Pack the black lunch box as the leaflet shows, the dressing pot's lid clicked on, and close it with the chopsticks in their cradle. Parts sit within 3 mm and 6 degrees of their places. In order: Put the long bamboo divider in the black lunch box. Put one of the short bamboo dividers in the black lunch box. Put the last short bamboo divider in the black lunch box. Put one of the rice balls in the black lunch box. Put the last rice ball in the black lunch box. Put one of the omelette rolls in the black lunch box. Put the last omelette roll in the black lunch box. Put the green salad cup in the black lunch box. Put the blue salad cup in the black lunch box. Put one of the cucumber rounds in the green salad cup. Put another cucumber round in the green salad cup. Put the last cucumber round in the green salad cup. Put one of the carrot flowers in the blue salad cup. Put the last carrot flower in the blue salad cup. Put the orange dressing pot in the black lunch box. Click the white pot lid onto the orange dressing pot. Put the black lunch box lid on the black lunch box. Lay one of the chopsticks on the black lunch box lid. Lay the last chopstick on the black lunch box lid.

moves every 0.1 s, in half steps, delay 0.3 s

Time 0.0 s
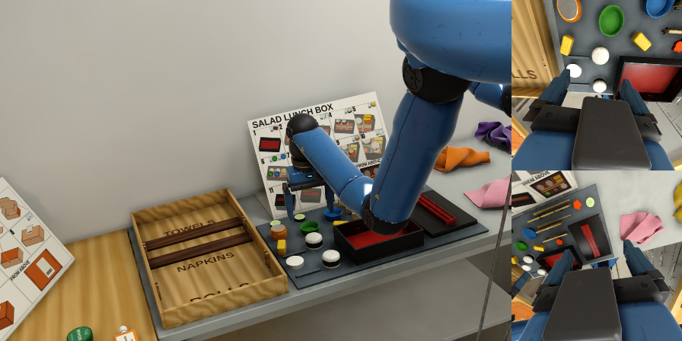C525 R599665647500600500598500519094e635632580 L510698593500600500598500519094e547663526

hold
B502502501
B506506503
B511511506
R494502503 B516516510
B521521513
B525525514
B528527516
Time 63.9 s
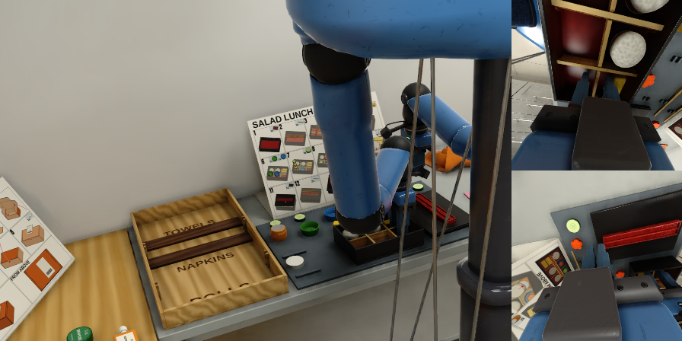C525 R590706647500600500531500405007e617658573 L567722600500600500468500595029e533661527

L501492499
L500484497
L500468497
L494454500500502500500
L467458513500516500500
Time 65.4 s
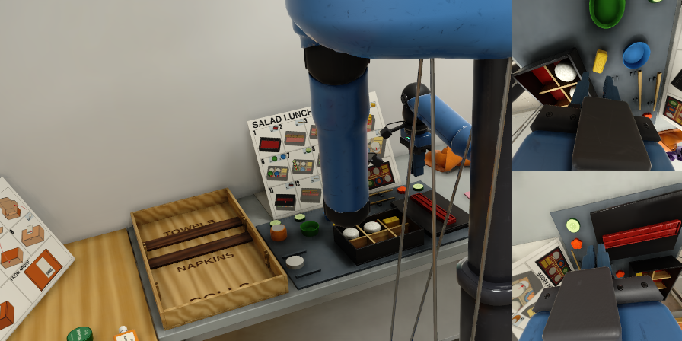C525 R590706647500600500531500405007e617658573 L534711613501600500520500598029e527660534

hold
L500502500
L501516499
L501530499500502500500
L501534499
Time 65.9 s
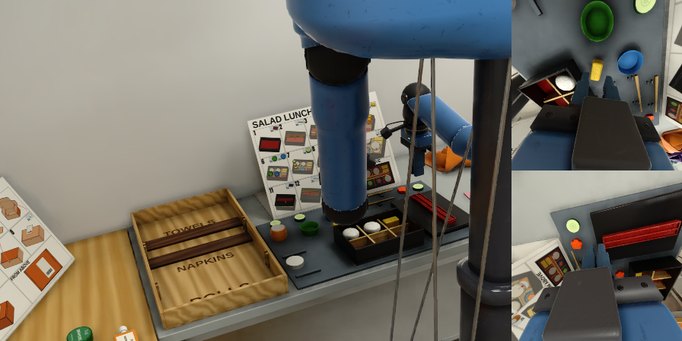C525 R590706647500600500531500405007e617658573 L530711615500600500525500597029e527659535

L501530499
L500522500
L500514500
hold
hold
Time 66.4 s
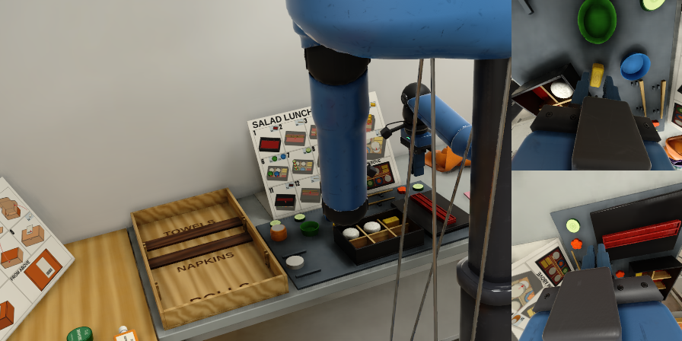C525 R590706647500600500531500405007e617658573 L531719614500600500526500597029e527660535

L500498500500500500497
L500500500500500500496
hold
L500498500500500500497
L500498500
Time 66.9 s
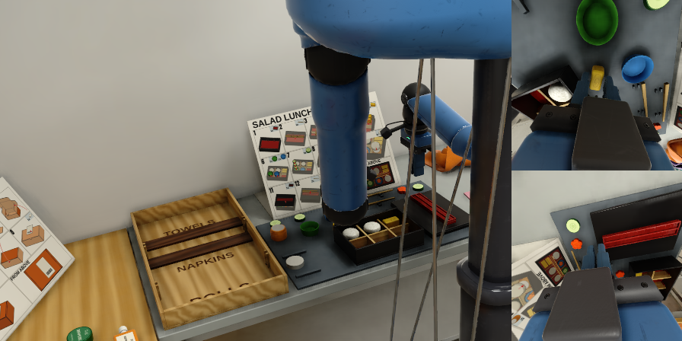C525 R590706647500600500531500405007e617658573 L531720614500600500526500597029e527660535

L500500500500500500497
hold
hold
hold
hold
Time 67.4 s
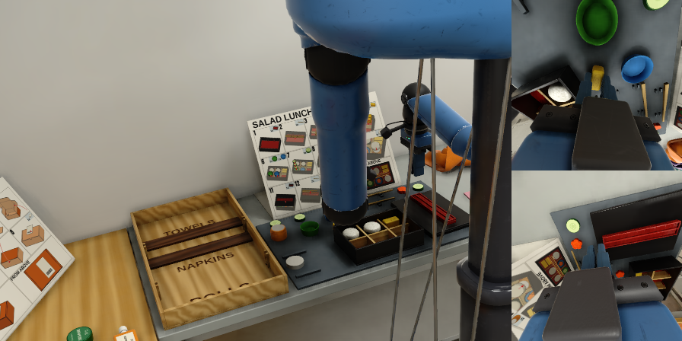C525 R590706647500600500531500405007e617658573 L531720614500600500526500597020e527660535

L500496500
L500490500
L503474500
L509454497500496500500
L531438489500484500500
L558436482500472500500
L582458475500462500500
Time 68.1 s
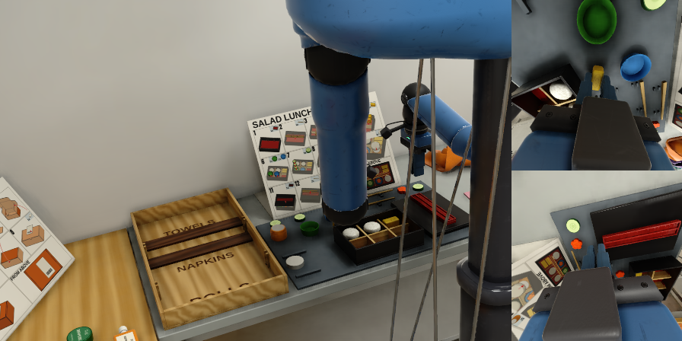C525 R590706647500600500531500405007e617658573 L531718615500600500526500597020e527660535

L596486470500454500500
L599502467500450500500
L594506472499454499500
L574506478499464499500
L550504485500476500500
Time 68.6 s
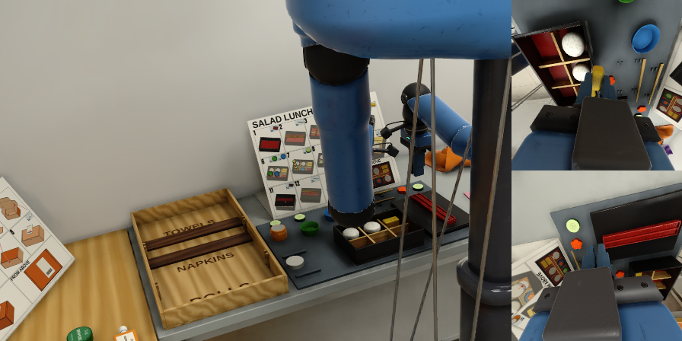C525 R590706647500600500531500405007e617658573 L548705609500600500497500600020e531660532

L526502492500488500500
hold
hold
L500500500500500497500
L500500500
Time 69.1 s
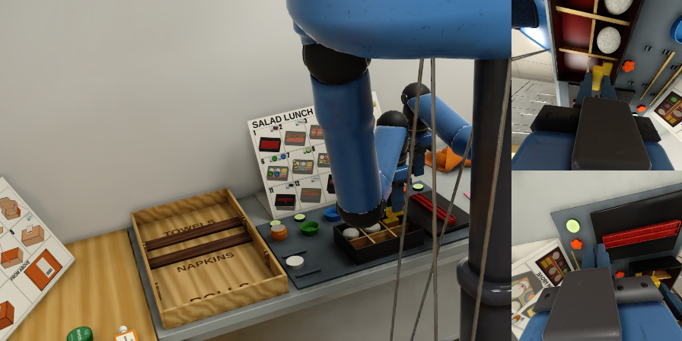C525 R590706647500600500531500405007e617658573 L565707604499600500468500595020e535660531

L499500499500500500500
L500502500
L500518500
L501536501
L500542500
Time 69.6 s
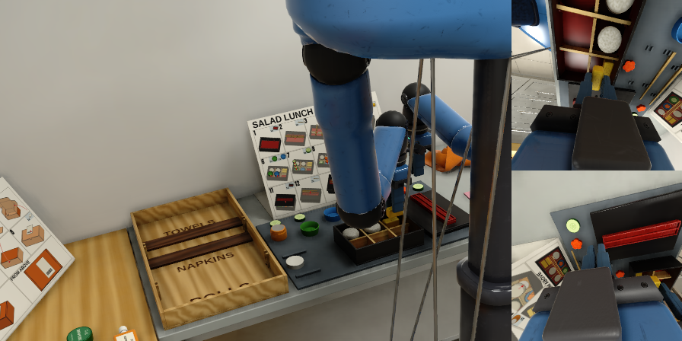C525 R590706647500600500531500405007e617658573 L565707604500600500468500595020e534660531

L500536500
L500524500
L500514500500500500506
hold
hold
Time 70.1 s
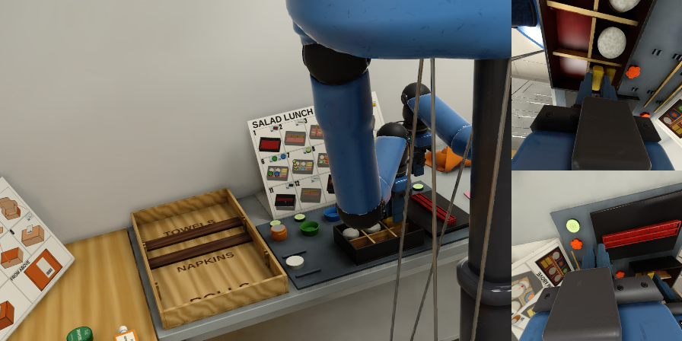C525 R590706647500600500531500405007e617658573 L565715604500600500468500595020e534660530

hold
hold
hold
L500488500
L493476501500504500500
L459472510500532500500
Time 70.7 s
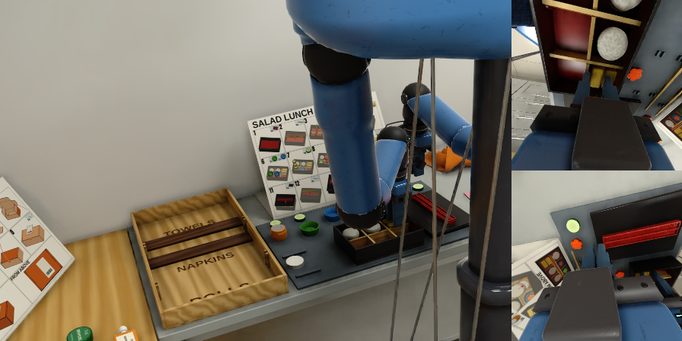C525 R590706647500600500531500405007e617658573 L565717604500600500468500595026e534660530

L424478516500562500500
L401488522500580500500
L392498522500586500483
L390504522500588500500
L392504522501588501500
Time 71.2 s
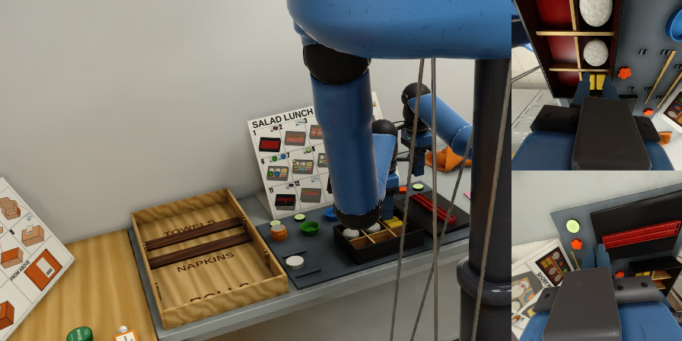C525 R590706647500600500531500405007e617658573 L557712606500600500492500600026e532660530

L391504523501590501500
L390504525500590503500
L402502521500580503500
L425502515501562501500
L455502511501538501500
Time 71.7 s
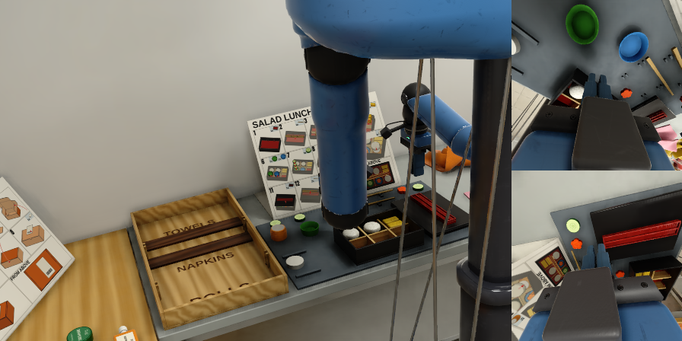C525 R590706647500600500531500405007e617658573 L526712612501600500569499572008e526660533

L482500504499516501500
hold
hold
hold
hold
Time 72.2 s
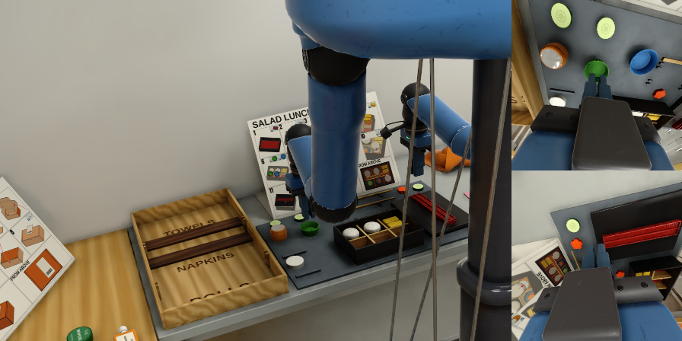C525 R590706647501600500531500405007e617658573 L509713616501600500595500531008e521659538

L500518500
L499534499
L500536500
L500532500
L500522500
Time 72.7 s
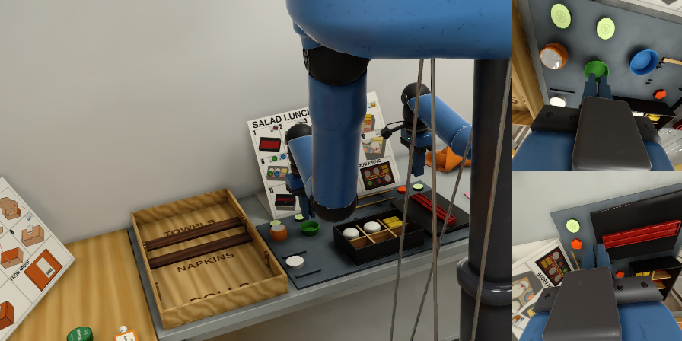C525 R590706647500600500531500405007e617658573 L509715616500600499595500531008e521659538

L500512500501500501510
L500504500
hold
hold
L500500500
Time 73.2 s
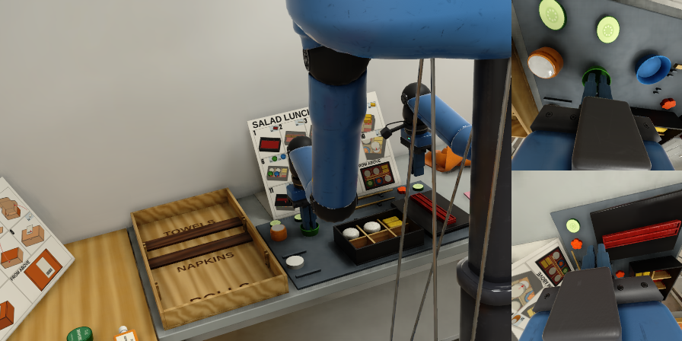C525 R590706647500600500531500405007e617658573 L509722616500600500595500532008e521659538

hold
hold
hold
L504472496500504500500
L510446487500510500500
L533438462500532500500
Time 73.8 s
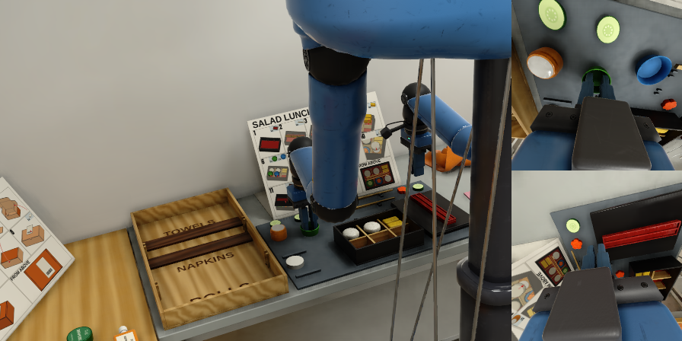C525 R590706647500600500531500405007e617658573 L509722616499600500595500531015e521659537

L560446433499556499500
L576466414499572499500
L581488409500578500500
L583498407500578500500
L578502411499576499500
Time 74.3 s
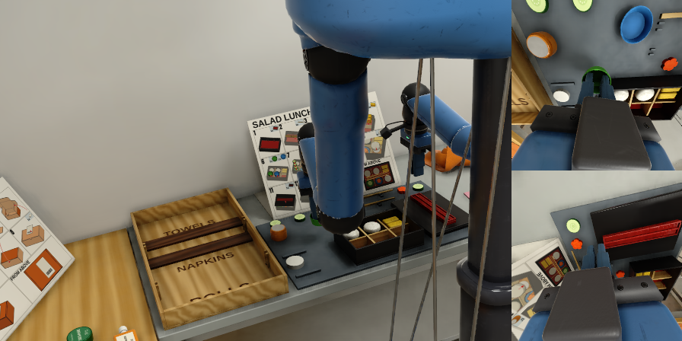C525 R590706647500600500531500405007e617658573 L518709606500600500600500501016e524661529

L563502430497562500500
L544502451497544500500
L524502473499524499500
hold
hold
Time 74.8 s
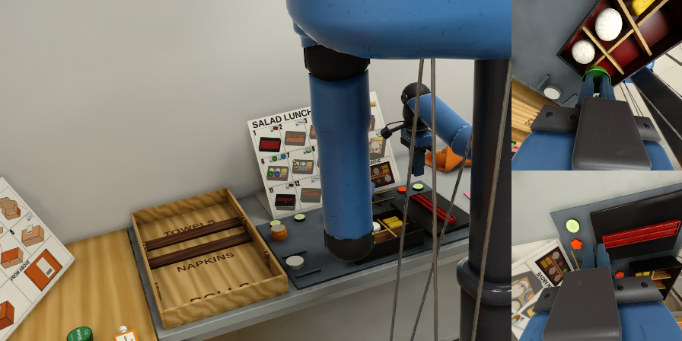C525 R590705647500600500531500405007e617658573 L538708584499600500579501439016e525663507

hold
L501522499
L501546499
L501552499
L500546500
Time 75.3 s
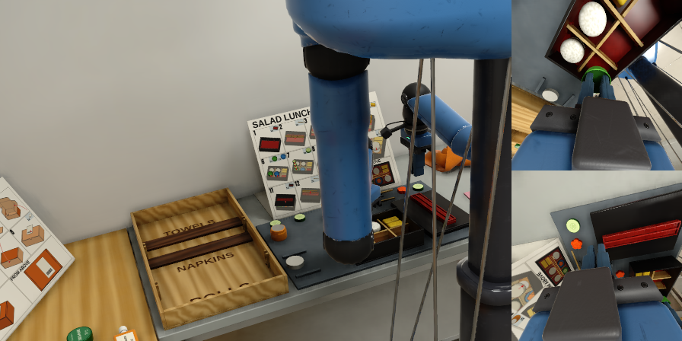C525 R590706647500600500531500405007e617658573 L540709582500600500575500434016e524663505

L500530500
L500514500
hold
hold
L500500500500500500494
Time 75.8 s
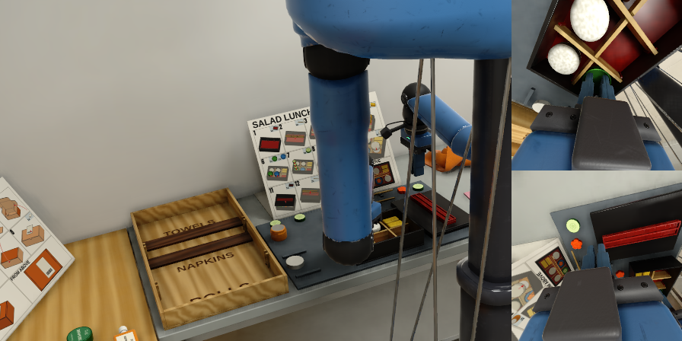C525 R590706647500600500531500405007e617658573 L540721582500600500575500434016e524663504

hold
L500500500500500500494
hold
hold
hold
hold
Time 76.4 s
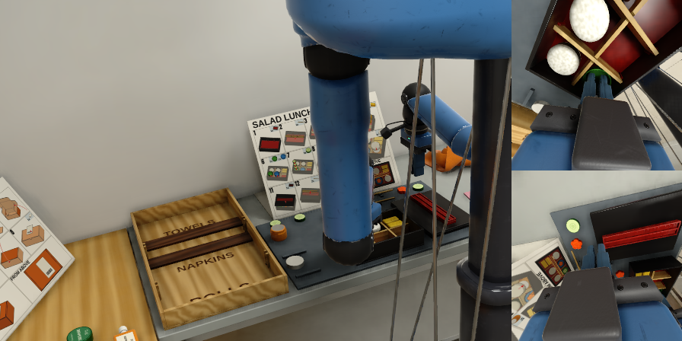C525 R590706647500600500531500405007e617658573 L540721582500600500575500434009e524663504

hold
R475502494 L500472500
R445506487 L494446500
R415510480 L466450505
R396512474 L433464512
R387512474 L412474516
R384512474 L401482519500500500530
R384512474 L394488520
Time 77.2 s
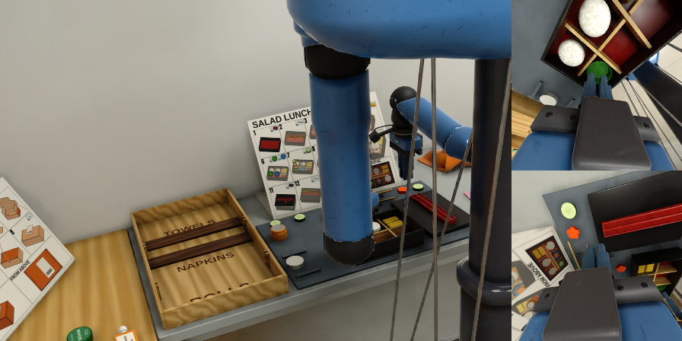C525 R579707644501600500531500405007e613657573 L537713582500600500575500434009e524663504

R387514474 L394488520
R388514472 L398488519
R393510474500500503500 L404490516
R414508481 L424492514
R442506487 L448494510
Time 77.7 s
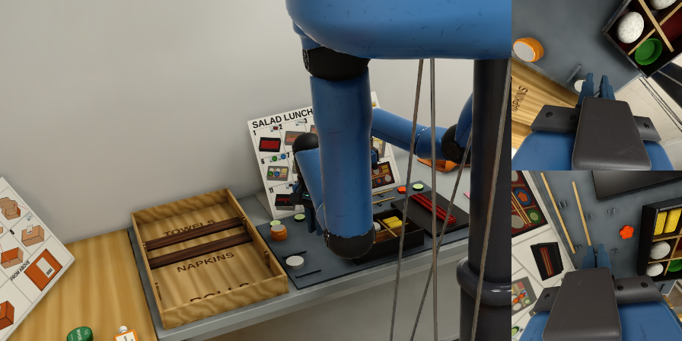C525 R547711637501600500531500405007e599652577 L510708588501600500575500434022e525663510

R472502491 L475496505
hold
hold
L501500499
hold
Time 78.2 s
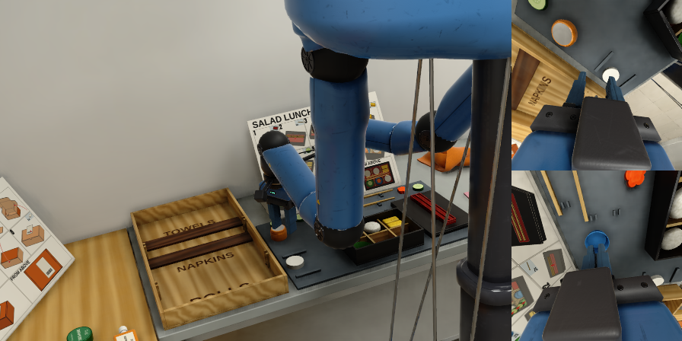C525 R527713632500600500531500405007e587645580 L492706591501600500575500434039e522663518

hold
R499516501
R499532501
R500536500
R500532500
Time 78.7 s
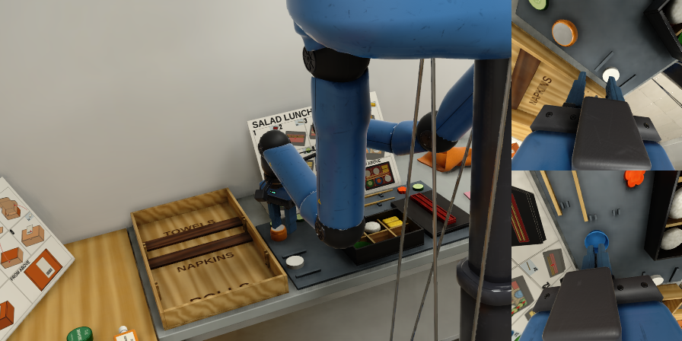C525 R527713632500600500531500405007e587645580 L492706591500600500575500434039e522663518

R499522499
R499512499500500500510
R500506500
hold
hold
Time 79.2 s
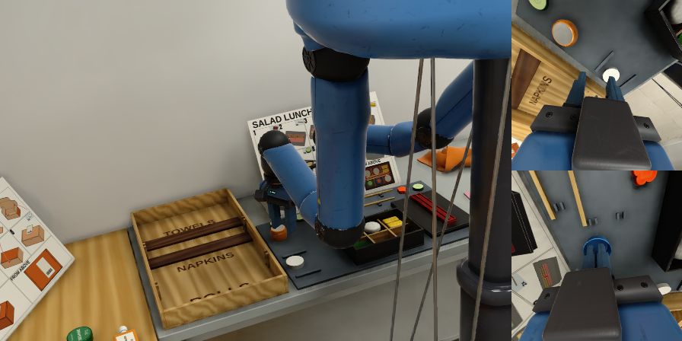C525 R527722632500600500531500405007e585643581 L492706591500600500575500434039e522663518

hold
hold
hold
hold
R501474496
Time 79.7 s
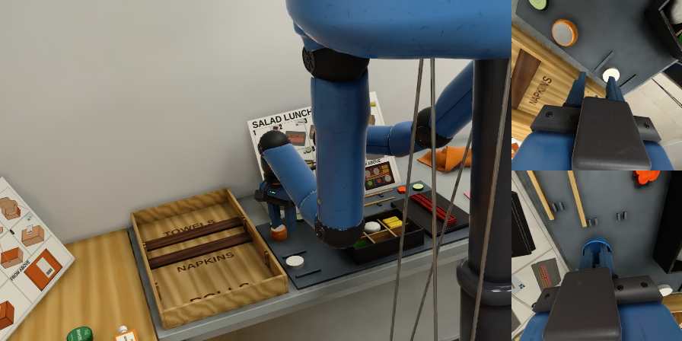C525 R527722632500600500531500405015e585643582 L492706591500600500575500434039e522663518

R506450489500498500500
R521444465500492500500
R539446439500488500500
R551462418500486500500
R559484406499484499500
R561498403499484499500
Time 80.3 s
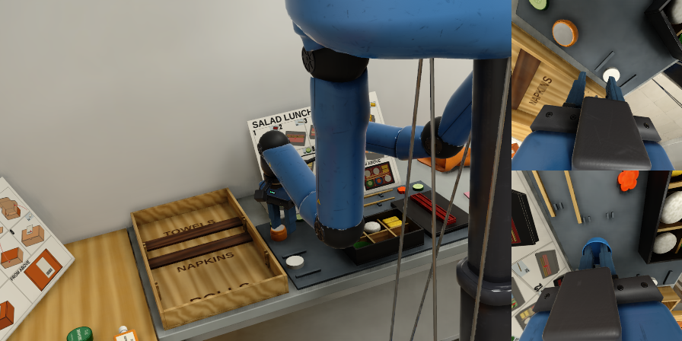C525 R530712627500600500535500406015e589648577 L492706591500600500575500434039e522663518

R561500403499484499500
R560502404499484499500
R557502407499484499500
R547500425499486499500
R533500448499490499500
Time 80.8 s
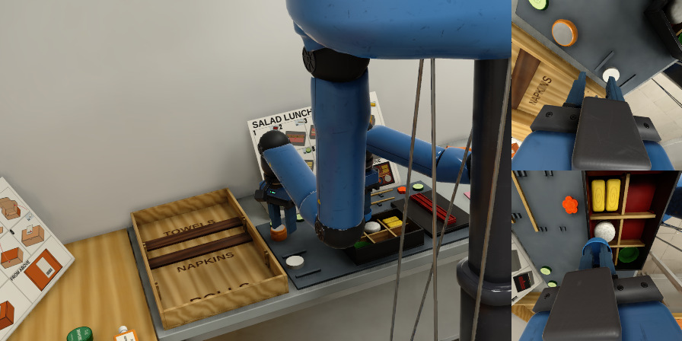C525 R546708602499600501548501412015e609660558 L492706591500600500575500434039e522663518

R517502472
hold
hold
hold
hold
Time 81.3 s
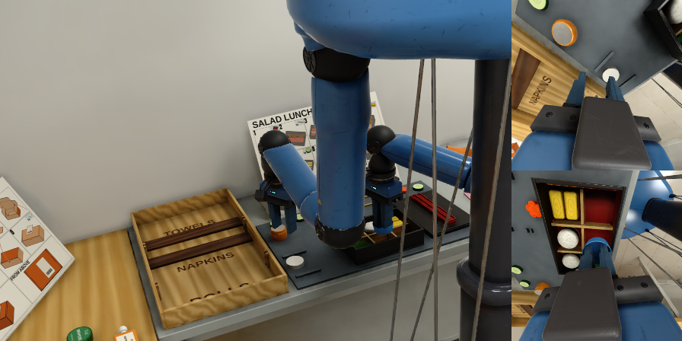C525 R555709587500600500556500417015e623663547 L492706591500600500575500434039e522663518

R501522499
R501546499
R501552499
R500546500
R500530500
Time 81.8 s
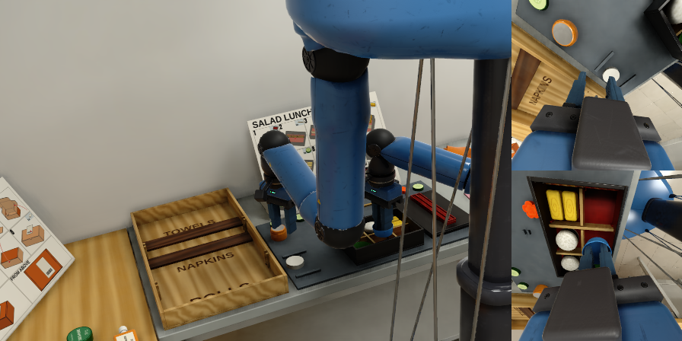C525 R555712587500600500556500417015e623663547 L492706591500600500575500434039e522663518

R500514500
hold
hold
R500500500500500500494
hold
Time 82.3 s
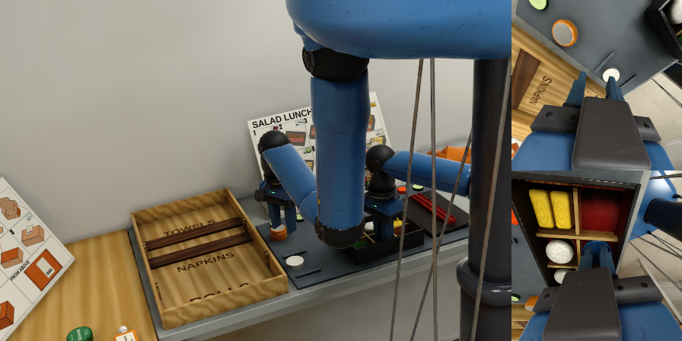C525 R555721587500600500556500417015e623663546 L492706591500600500575500434039e522663518

hold
R499500501500500500504
R497500500500500500504
hold
R501498499
hold
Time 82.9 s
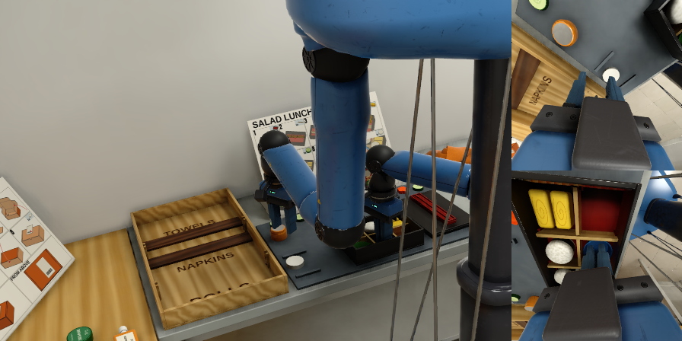C525 R555721587500600500556500417008e623663546 L492706591500600500575500434039e522663518

hold
R500500500
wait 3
R500472500 L507504521500508500500
R503448506 L512508547500516500500
R520454537500504500500 L518510572500524500500
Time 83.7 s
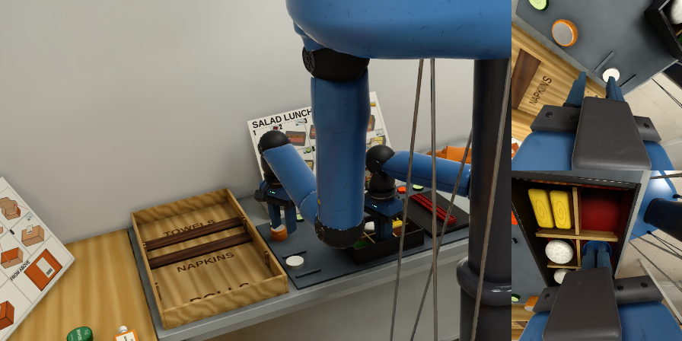C525 R555721587500600500556500417008e623663546 L492706591500600500575500434039e522663518

R538472572500508500500 L522514593500532500500
R549486595500510500500 L523516603500536500500
R556498605500510500531 L525516605500536500500
R556502608500510500500 L525516599500534500500
R556502608501512499500 L523514592501534499500
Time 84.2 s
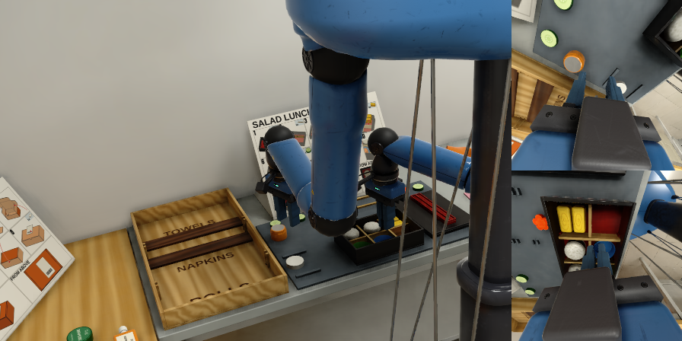C525 R559712595500600500553500415008e623663548 L496708606500600500562500422039e519660531

R559502608501512499500 L518510572503526500500
R559504608501512499500 L512506550503518500500
R557504609501512499500 L505504525
R556502608501512499500
R556502608501512499500
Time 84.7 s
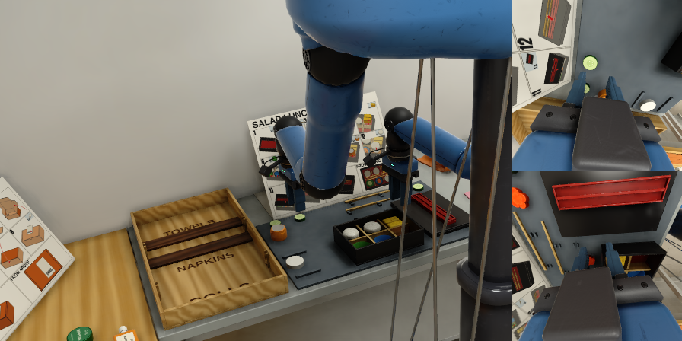C525 R574712624499600499544500410039e618661558 L502713632500600499535499406039e517652553

R553502602501510499500 L499498499500500500500
R543500581501508499500
R531500557501506499500
R515500530 L501500499
hold
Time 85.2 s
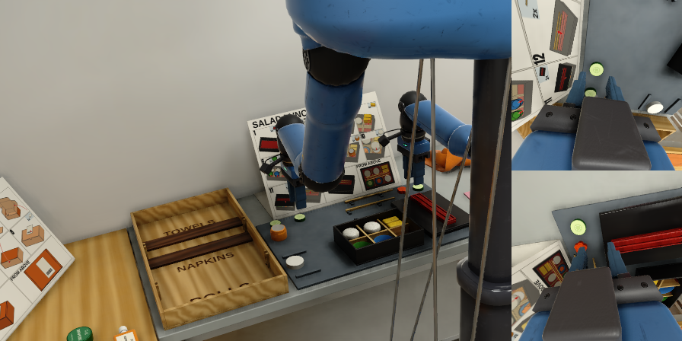C525 R590713654500600499534499406039e616655579 L503713635500600500531500405039e517650556

hold
hold
L500520500
L500542500
L500546500
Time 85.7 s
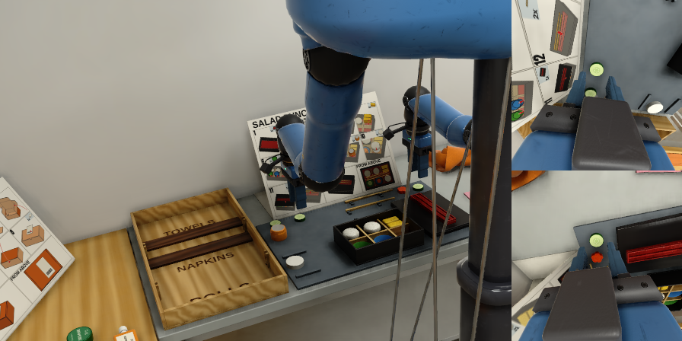C525 R594713661500600500532499405039e616652585 L503713635500600500531500405039e517650556

L500538500
L500526500
L500514500
hold
L500500500
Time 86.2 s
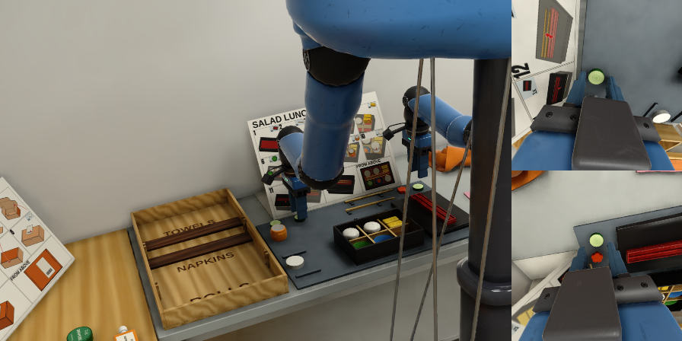C525 R594713661500600500532500405039e616652585 L503722635500600499531499405039e517649558

L500500500500500500490
hold
hold
hold
hold
hold
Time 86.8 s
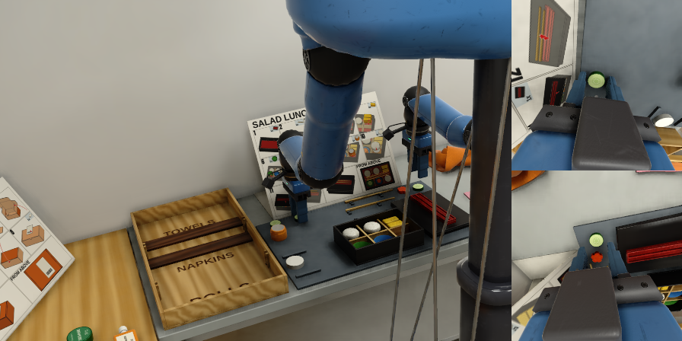C525 R594713661500600500532500405039e616652585 L503724635500600500531500405039e517649558

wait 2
L503476497
L507452490
L523440466
L541444439
L556462420
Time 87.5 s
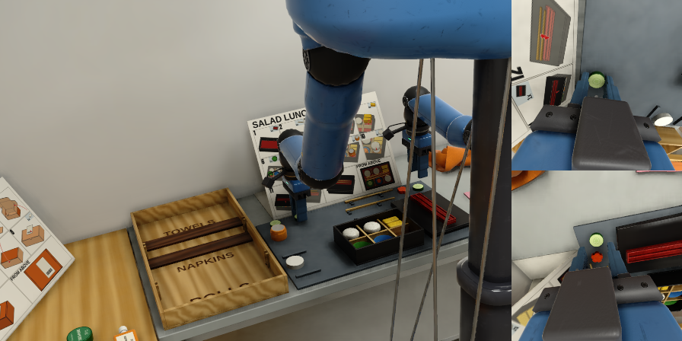C525 R594713661500600500532500405039e616652585 L503722635500600500531500405030e517649557

L561484408
L566496404
R500500500 L566500404500498500500
L564502406
L564502406
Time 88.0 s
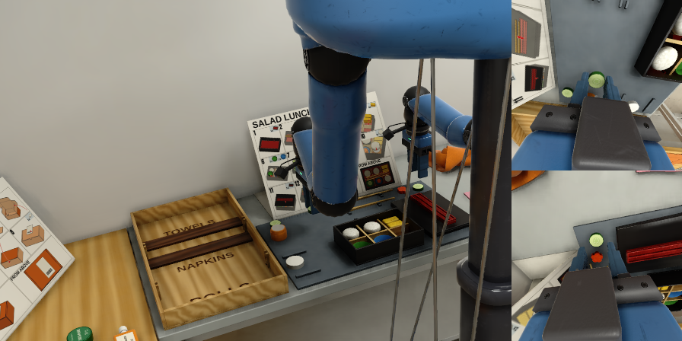C525 R594713661500600500532500405039e616652585 L515711618500600500531500405030e523658539

L563502407
L560502413
L547500431
L531500452499498499500
L516502476
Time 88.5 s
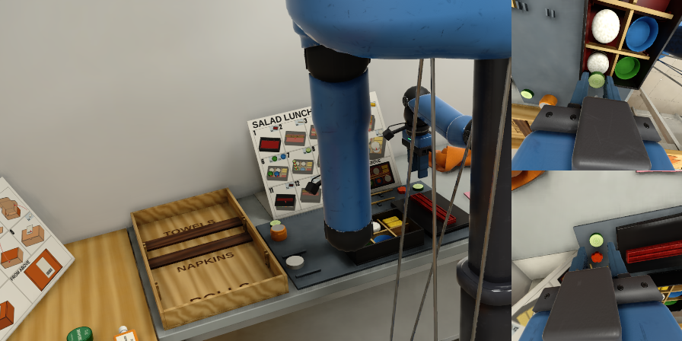C525 R594713661500600500532500405039e616652585 L532711593499600501532501405030e526663513

hold
hold
hold
R500520500 L500514500
R500540500 L500530500500502500500
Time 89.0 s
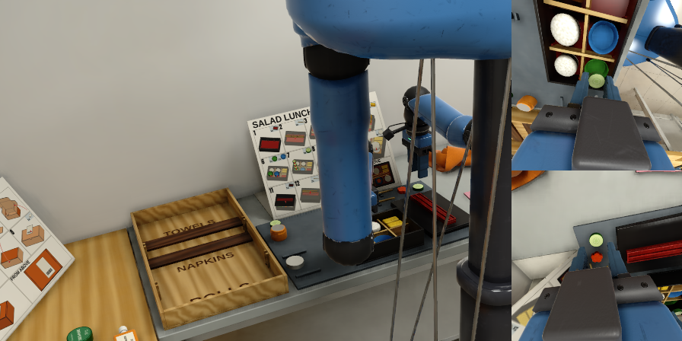C525 R594713661500600500532500405039e616652585 L540711581500600501533501406030e524663504

R500544500 L500534500
R499540501 L500528500
R499528501 L500520500
R500514500 L500512500
hold
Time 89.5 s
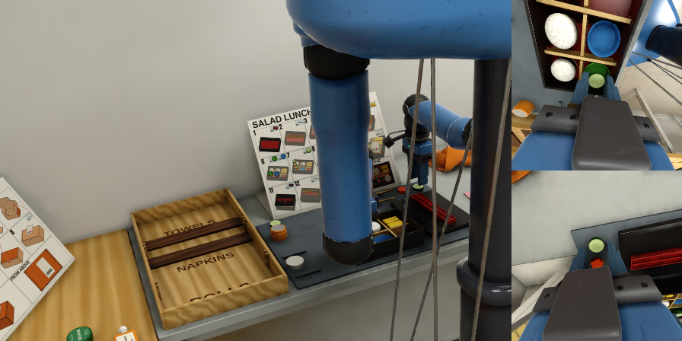C525 R594720661500600500532499405039e616652585 L540716582500600500532500405030e524663503

hold
R500500500501500501490 L501498499500500500504
hold
L500500500
hold
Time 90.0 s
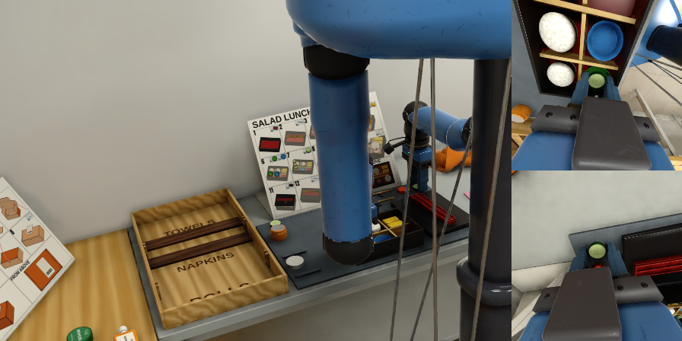C525 R594724662500600500532500405039e616652586 L540719582500600500532500405030e524663503

hold
hold
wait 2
R499474496 L500480500
R493448487 L494462503
R473438462 L467464527
